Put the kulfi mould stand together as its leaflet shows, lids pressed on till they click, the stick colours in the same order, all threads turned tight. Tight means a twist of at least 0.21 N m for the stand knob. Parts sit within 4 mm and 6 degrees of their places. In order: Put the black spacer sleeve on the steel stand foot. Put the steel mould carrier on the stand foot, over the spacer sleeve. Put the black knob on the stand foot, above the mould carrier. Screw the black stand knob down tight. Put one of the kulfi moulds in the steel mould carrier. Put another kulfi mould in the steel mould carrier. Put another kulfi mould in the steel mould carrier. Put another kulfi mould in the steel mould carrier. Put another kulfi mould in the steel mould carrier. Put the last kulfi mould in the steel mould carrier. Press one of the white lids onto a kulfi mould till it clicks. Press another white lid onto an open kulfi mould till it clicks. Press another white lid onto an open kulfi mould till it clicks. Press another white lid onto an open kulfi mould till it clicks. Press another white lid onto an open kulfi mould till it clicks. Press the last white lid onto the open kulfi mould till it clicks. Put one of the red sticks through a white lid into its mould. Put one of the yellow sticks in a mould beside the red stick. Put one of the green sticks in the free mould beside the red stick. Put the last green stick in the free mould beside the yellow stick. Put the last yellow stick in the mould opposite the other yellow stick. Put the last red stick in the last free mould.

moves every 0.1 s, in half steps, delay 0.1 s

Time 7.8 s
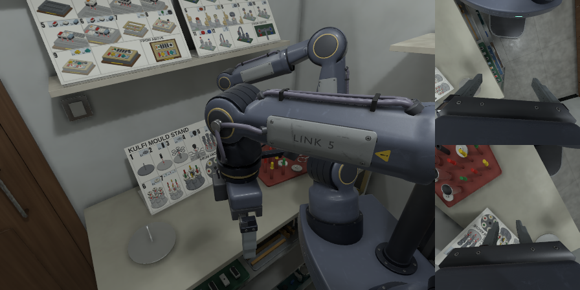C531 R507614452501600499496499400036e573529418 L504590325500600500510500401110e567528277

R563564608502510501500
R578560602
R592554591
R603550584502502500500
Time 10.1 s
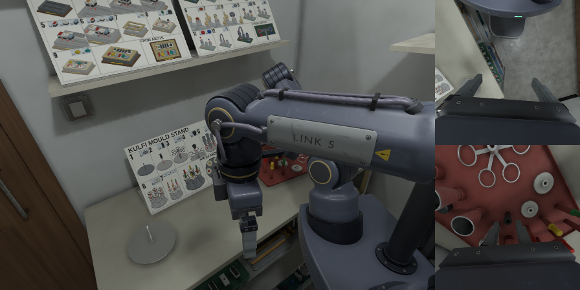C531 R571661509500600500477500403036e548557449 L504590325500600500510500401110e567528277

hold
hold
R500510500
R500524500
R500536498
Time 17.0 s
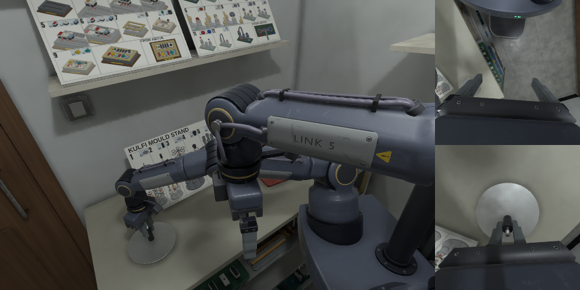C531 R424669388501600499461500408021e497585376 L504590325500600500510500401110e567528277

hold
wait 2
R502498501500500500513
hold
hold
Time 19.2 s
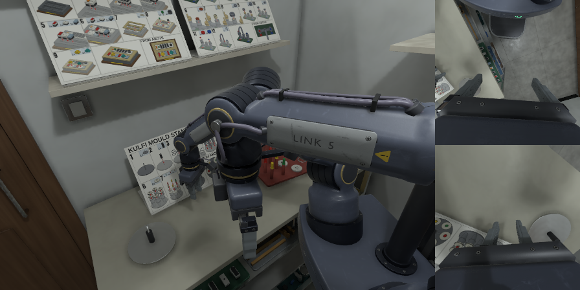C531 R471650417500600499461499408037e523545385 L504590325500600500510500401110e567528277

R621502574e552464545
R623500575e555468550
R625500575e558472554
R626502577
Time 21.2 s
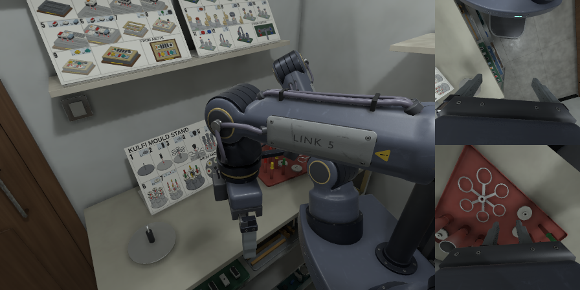C531 R595655494500600499461499408037e556547443 L504590325500600500510500401110e567528278

R595562553e542584580
R559562533e532566556
R530550515e518546533
R507526504e505520513
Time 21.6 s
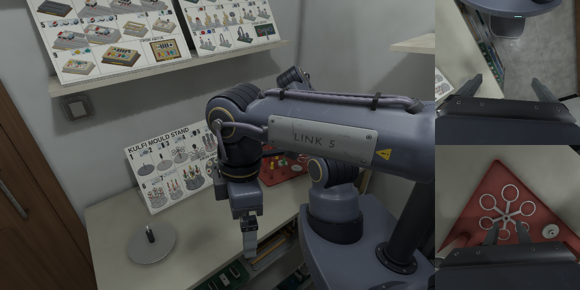C531 R611667504500600499461499408037e564563459 L504590325500600500510500401110e567528277

Re501506504
hold
hold
R501498498
hold
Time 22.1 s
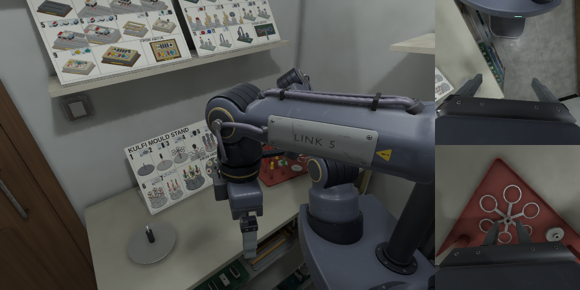C531 R612669504500600500461500408037e564566461 L504590325500600500510500401110e567528277

R501508498
R500526498500500502500
R499538496
R500538498500496500500
R500528498
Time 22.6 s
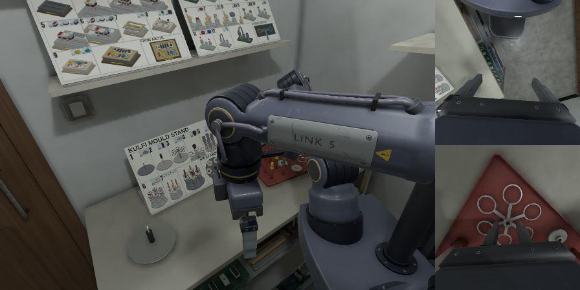C531 R612674504500600500461500408037e565568462 L504590325500600500510500401110e567528277

R501516498
R501506498502500500463
R501500498502504501500
hold
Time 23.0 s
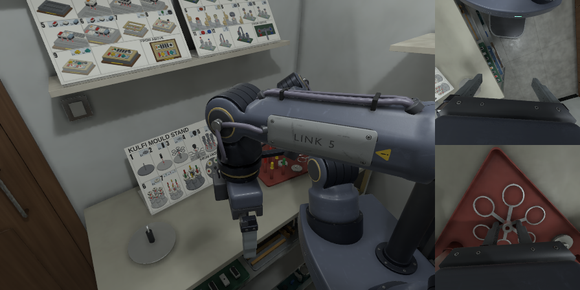C531 R611678504500600500462500407037e566571464 L504590325500600500510500401110e567528277

R502498500500502500500
hold
hold
R500490498
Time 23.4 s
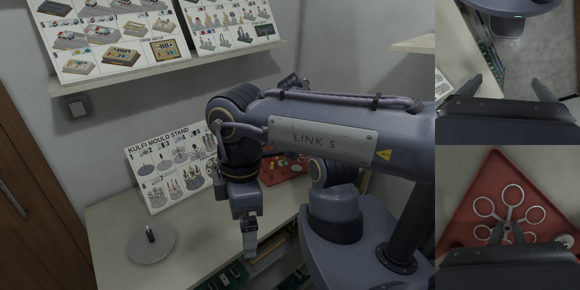C531 R611678504500600500461500408022e566571464 L504590325500600500510500401110e567528277

R499472496
R487442489
R470414478e471438458
R444402464e460422438
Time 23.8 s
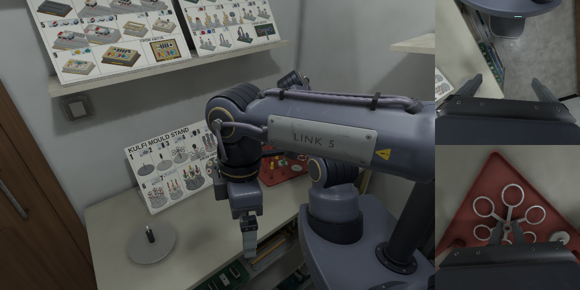C531 R610673503500600500461500408022e565567461 L504590325500600500510500401110e567528277

R420410451498498500500
R401430440
R391450434498496500500
R388466430500496500500
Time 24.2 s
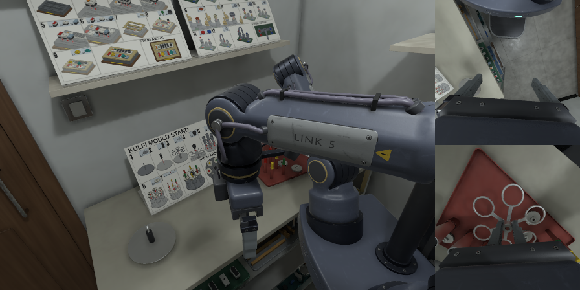C531 R595656494500600500461500408022e557549446 L504590325500600500510500401110e567528277

R384474427
R386482427500498500500
R386488427498496500500
R384492429499496502500e526470446
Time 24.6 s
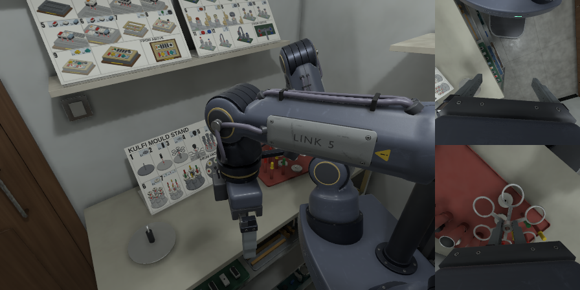C531 R572651480501600501463501407022e558536427 L504590325500600500510500401110e567528278

R384494429
R381496426500496502500
R381498426500496500500
R382498428
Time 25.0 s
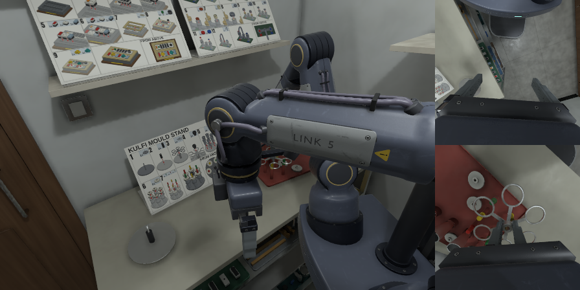C531 R548650466500600500466500406022e563531418 L504590325500600500510500401110e567528278

R382498428498498500500
R383498425499496502500
R383500425
R384498427500496502500e429512455
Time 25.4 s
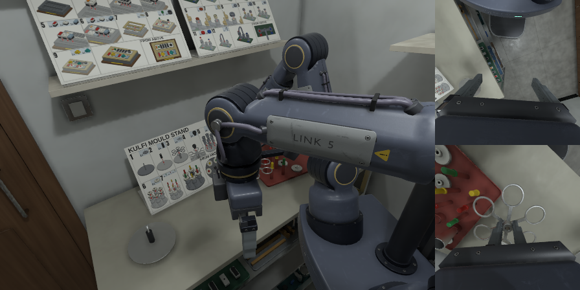C531 R524650451501600500468500405022e556531413 L504590325500600500510500401110e567528278

R382498428
R384498429500496502500
R386500429
R386500427498496500500
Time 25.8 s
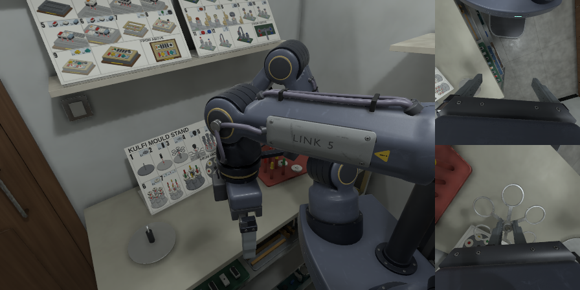C531 R500650437500600500470500405022e541534403 L504590325500600500510500401110e567528278

R384500427
R384498427500496502500
R384498427e436544448
R386498431500496502500e437550452
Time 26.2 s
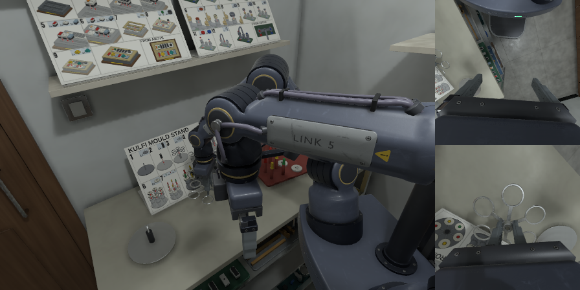C531 R476651422501600500472500404022e528541394 L504590325500600500510500401110e567528277

R386500431e436558458
R385500431e438564466
R385500431499496502500e439570470
R384498429
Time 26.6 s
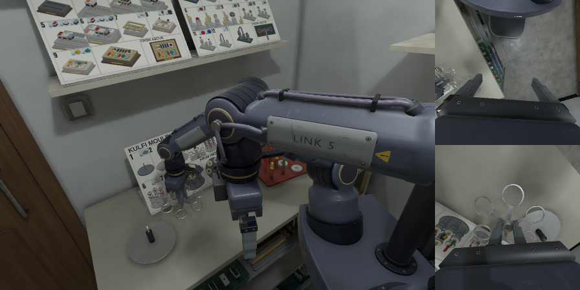C531 R452651408501600500474501404022e515552385 L504590325500600500510500401110e567528277

R389498432500496502500
R410498444
R437498460
R466498477
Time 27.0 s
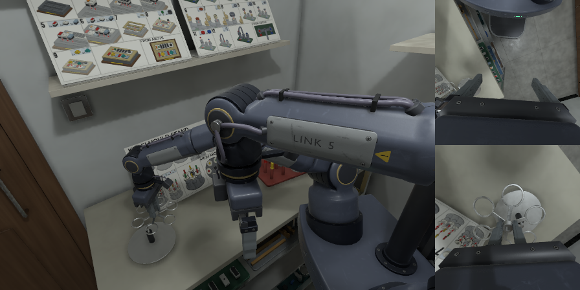C531 R430652394500600501476501403022e503568380 L504590325500600500510500401110e567528277

R488496493498498500500
R498496499
hold
hold
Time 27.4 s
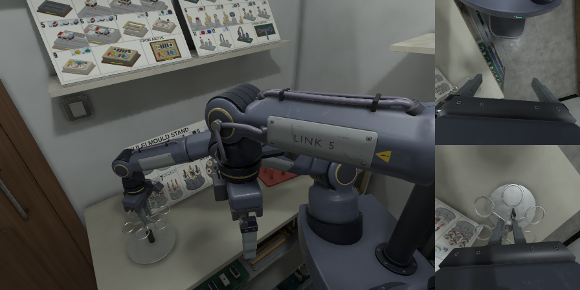C531 R425652392500600500477500403022e501574381 L504590325500600500510500401110e567528277

R499506488
R498514476500502502500
R499520478
R502522491
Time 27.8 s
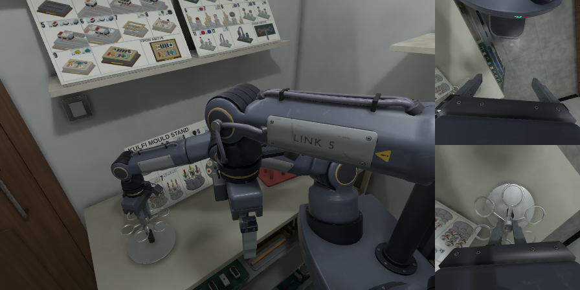C531 R425653389500600500477500403022e500575380 L504590325500600500510500401110e567528277

R502532500
R502540500
R502540501
R500526502
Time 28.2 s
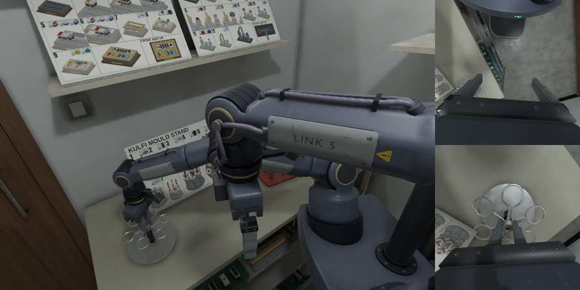C531 R425660388500600500476500403022e499578379 L504590325500600500510500401110e567528277

R500512502
hold
hold
R500498502502500500513
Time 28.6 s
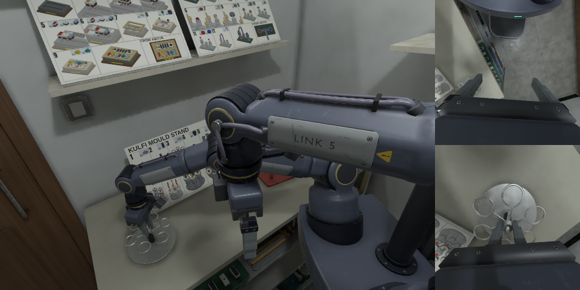C531 R425664388500600500476499403022e499580379 L504590325500600500510500401110e567528277

hold
hold
hold
hold
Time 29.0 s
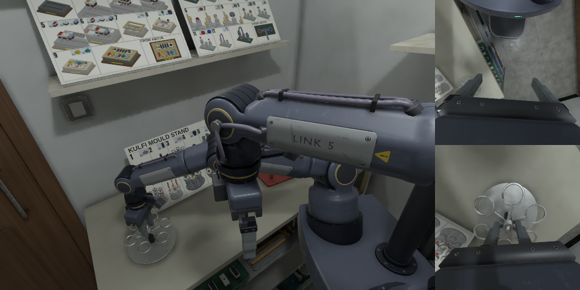C531 R424664388500600500476500403035e498580379 L504590325500600500510500401110e567528277

R504492499500500500511
R504478499
R507460504
R528438524
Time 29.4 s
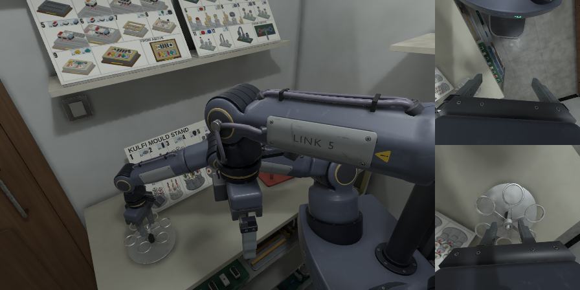C531 R424661388500600500476500403046e499579379 L504590325500600500510500401110e567528277

R555428548500502502500
R579440571499504502500e549406517
R593462587500506500500
R601482595500506498500
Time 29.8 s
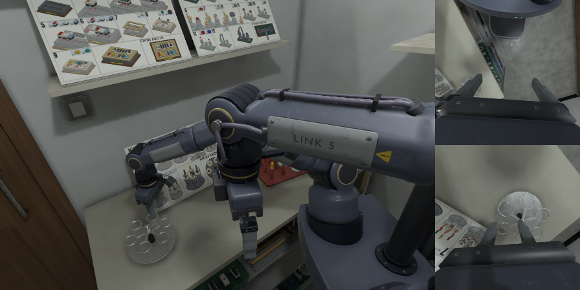C531 R436650399499600500474500403046e506564381 L504590325500600500510500401110e567528277

R602490599500506498500
R604496598500506500500
R602498597502506500500
R603498594502506500500
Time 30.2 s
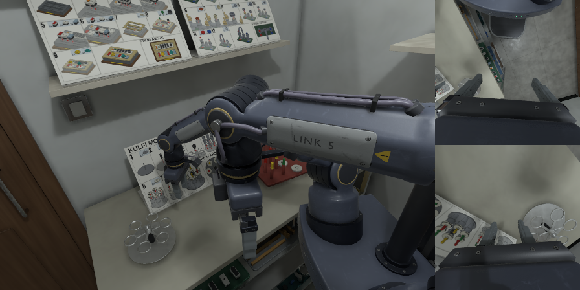C531 R456648419499600500470499405046e517550390 L504590325500600500510500401110e567528277

R601496593500506498500e539468544
R604496596500506498500
R602498597500506500500
R601498595502506500500
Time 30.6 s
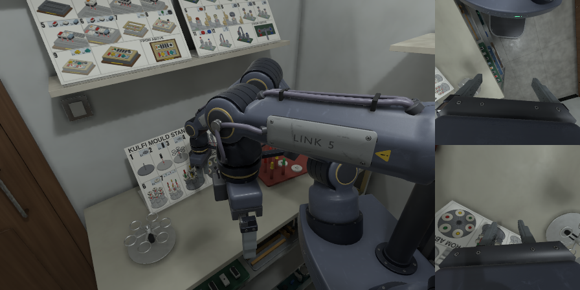C531 R477648439500600500466499406046e526542400 L504590325500600500510500401110e567528277

R601498595502508500500
R604498596
R603498594500506500500
R601496593500506498500
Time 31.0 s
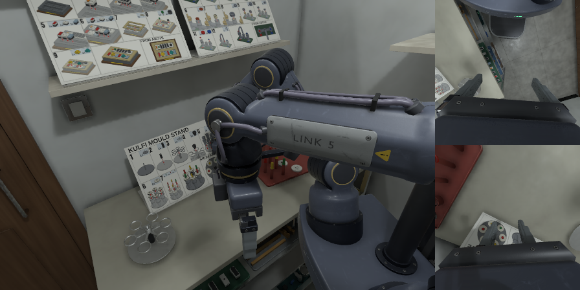C531 R497648458499600500463500407046e535539411 L504590325500600500510500401110e567528277

R599496593500506500500
R599498593500506500500e516510541
R601498593502506500500
R601498593502506500500
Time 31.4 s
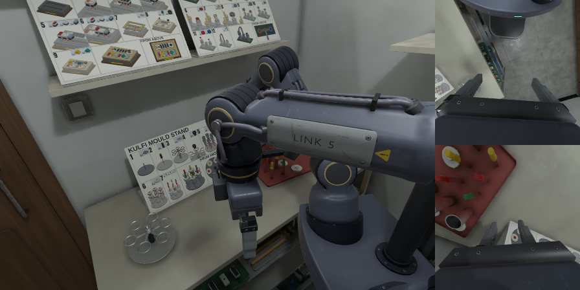C531 R518648478499600499458499409046e541539421 L504590325500600500510500401110e567528277

R601496593500506500500
R603498592500506500500
R601498593502506500500
R603498594502506500500
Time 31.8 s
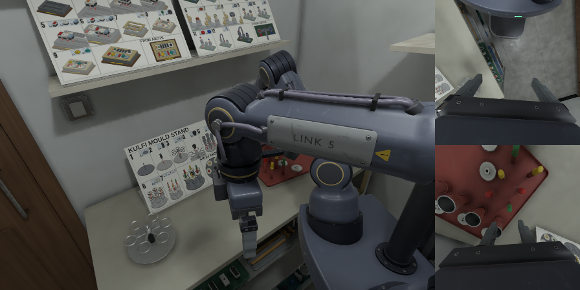C531 R538648498499600500455499411046e543544431 L504590325500600500510500401110e567528277

R601498593500506500500
R603498594500506500500
R601500595502506500500
R604504596502506500500
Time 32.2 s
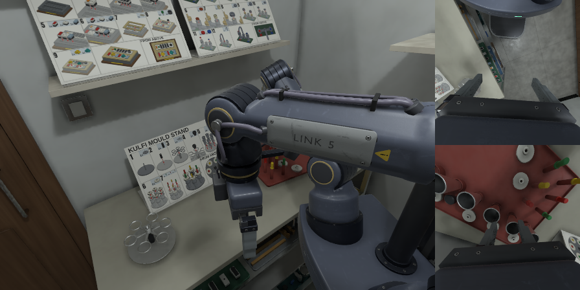C531 R558647517500600499451499413046e547554445 L504590325500600500510500401110e567528277

R601512593502506500500
R598522591502506500500
R593534588502506500500
R584554576500506502500
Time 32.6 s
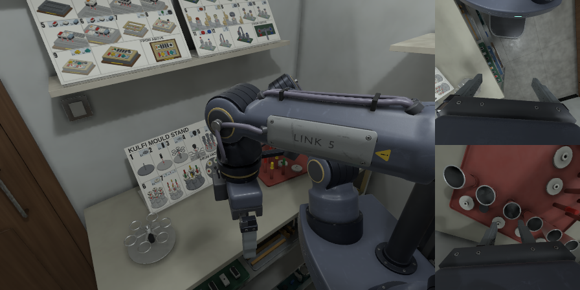C531 R579651537500600500447500415046e557570462 L504590325500600500510500401110e567528277

R568568562500504502500
R544568539
R519552518502502500500
R501528506
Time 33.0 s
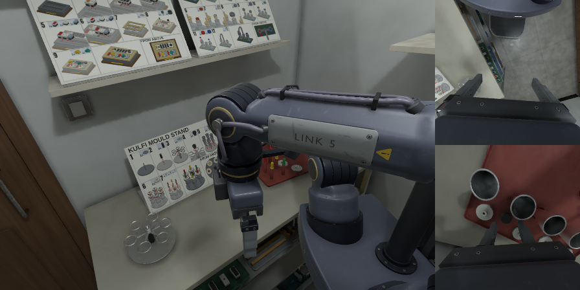C531 R591664548500600499446499416046e574594472 L504590325500600500510500401110e567528277

R500510500
hold
hold
hold
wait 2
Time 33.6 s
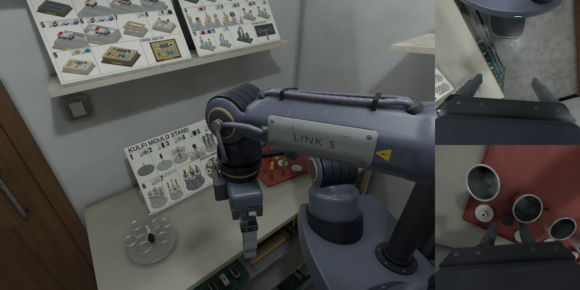C531 R591666549500600500445500416046e575597473 L504590325500600500510500401110e567528277

R499498496
hold
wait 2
R501518498
R501536496
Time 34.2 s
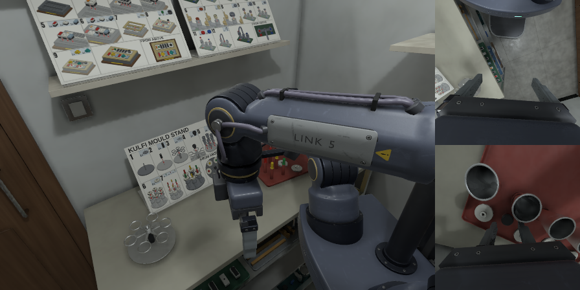C531 R591666548500600500445500416046e574596473 L504590325500600500510500401110e567528277

R499544496502498500500
R500536498502494500500
R500522498
R501510498500498500460
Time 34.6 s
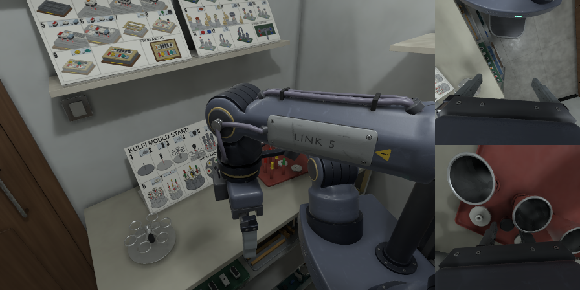C531 R590674548500600500447500416046e574599473 L504590325500600500510500401110e567528277

R500502498500502502460
R501500498500506502460
hold
R501498498500502500463
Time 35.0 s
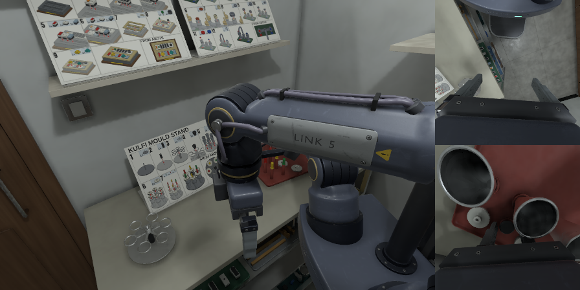C531 R590676548499600500446500416037e574600473 L504590325500600500510500401110e567528277

hold
R501494498
R501476496
R499452494
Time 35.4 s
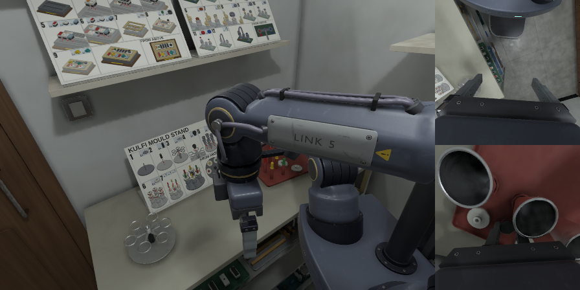C531 R590675548500600500445500416030e574600473 L504590325500600500510500401110e567528277

R489416488e475446490
R478390479e460422481
R456382455500498500500
R434402432
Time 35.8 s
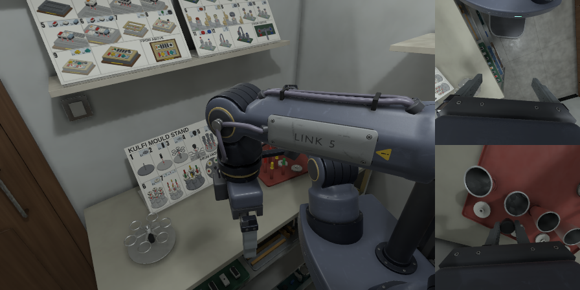C531 R587658546499600501445500416030e569589471 L504590325500600500510500401110e567528277

R411438414498498499500
R403468404498496499500
R397490399
R397498397500496500500
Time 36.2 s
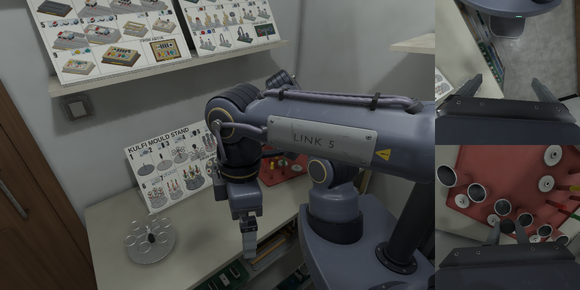C531 R569647528500600501447500415030e553565458 L504590325500600500510500401110e567528277

R397500397e454438423
R395500400498496500500
R395500400
R398500401500496500500
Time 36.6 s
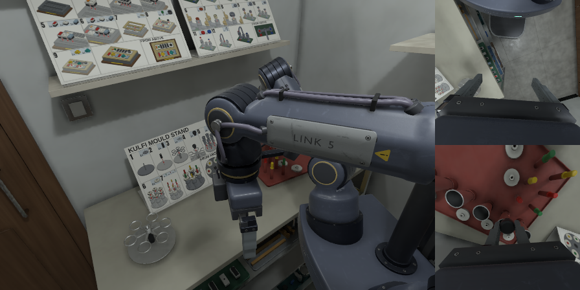C531 R547647508500600501449500414030e544551441 L504590325500600500510500401110e567528277

R400500401500496500500
R400500401
R395500398498498500500
R395500400498496500500e478484444
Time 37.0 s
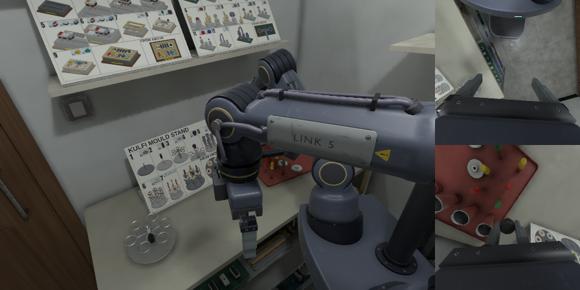C531 R526647487500600501451500413030e542542427 L504590325500600500510500401110e567528277

R397500399
R395500398500496500500
R397500397
R397500399500496500500
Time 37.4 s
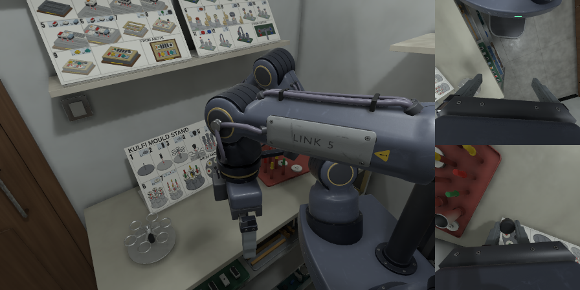C531 R504648467500600501453501412030e537540416 L504590325500600500510500401110e567528278

R397500399
R395500400498496500500
R398500401e453520443
R398500401500496502500e452524440
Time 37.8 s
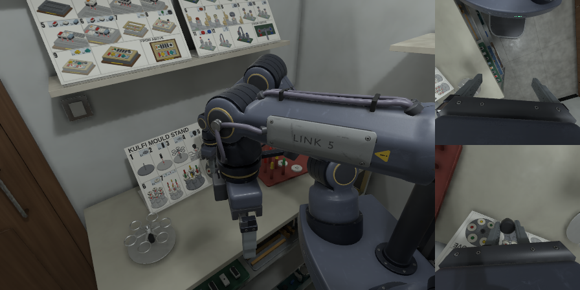C531 R483648447501600500455500411030e530541406 L504590325500600500510500401110e567528278

R397500399500496502500e453528441
R400500401e454534447
R395500400498496500500e452542448
R395500400
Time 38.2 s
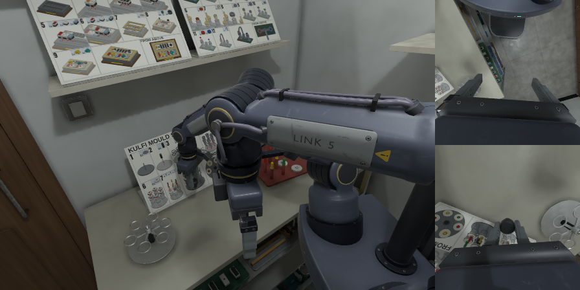C531 R462649426500600500456500410030e520547394 L504590325500600500510500401110e567528277

R398500401500496502500
R398500401
R400500403500496502500
R406500410
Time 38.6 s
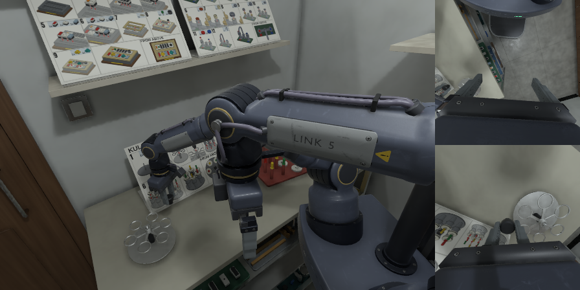C531 R440649406500600501459501409030e510558384 L504590325500600500510500401110e567528277

R427500429
R454500454498498500500
R478498479
R494498493
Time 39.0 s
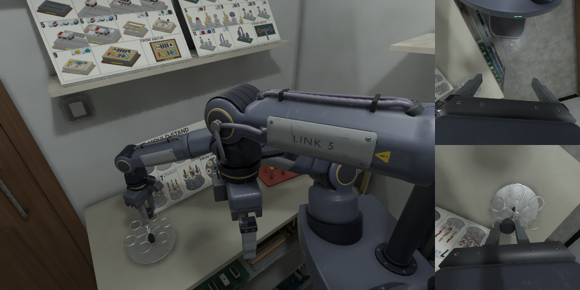C531 R427649393501600500460500408030e502571380 L504590325500600500510500401110e567528277

R502498500500500502500
hold
hold
R502498500
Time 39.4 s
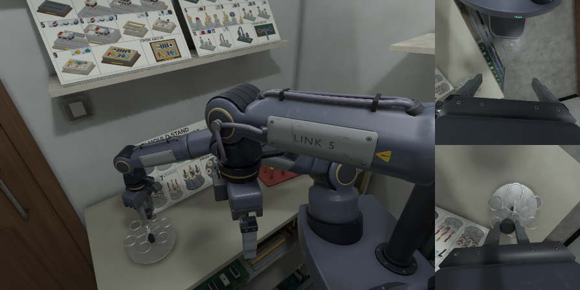C531 R426649393500600500460500408030e502572380 L504590325500600500510500401110e567528277

hold
hold
R504498501
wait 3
R496504483
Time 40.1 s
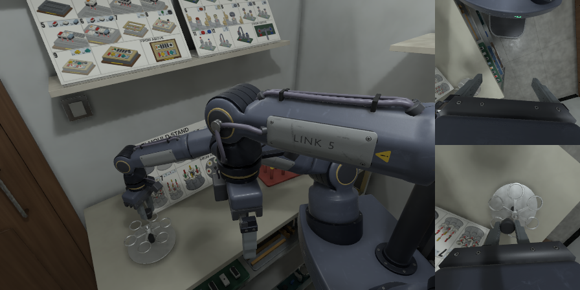C531 R426649393500600500460500408030e502571380 L504590325500600500510500401110e567528277

R488510468
R488518468
R494522485
R501524496
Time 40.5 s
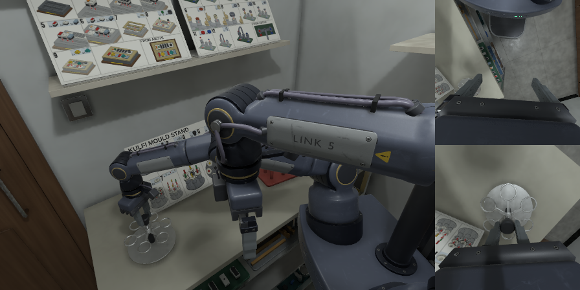C531 R424652388500600500460500408030e501575378 L504590325500600500510500401110e567528277

R502520500
R502514501
R502504501
hold
